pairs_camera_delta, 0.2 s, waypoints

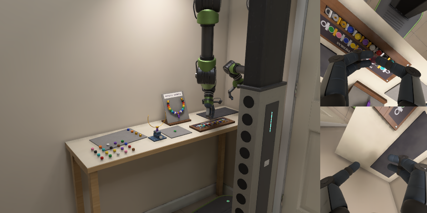R 547 -54 2066, 0 93 36, -98 -8 20, 60, tips 0 -39 137, 12 38 139, -12 38 139. L 327 78 1905, 14 93 33, -39 36 -85, 6, tips 0 12 129, 12 -9 130, -12 -11 131. Base. Camera 1487, -1 -96 -29

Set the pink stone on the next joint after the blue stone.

R: position x=+0 y=+1 z=+0 grip=-1 thumb thumb_x=+0 thumb_y=+0 thumb_z=+0 index index_x=+0 index_y=+0 index_z=+0 middle middle_x=+0 middle_y=+0 middle_z=+0 | L: position x=+53 y=-7 z=+32 rotation rx=-1.2 ry=-22.4 rz=-8.9 grip=-3 thumb thumb_x=+0 thumb_y=-1 thumb_z=+0 index index_x=+0 index_y=-1 index_z=+0 middle middle_x=+0 middle_y=+4 middle_z=-3 | base forward=+0 left=+0 turn_left=+0.0
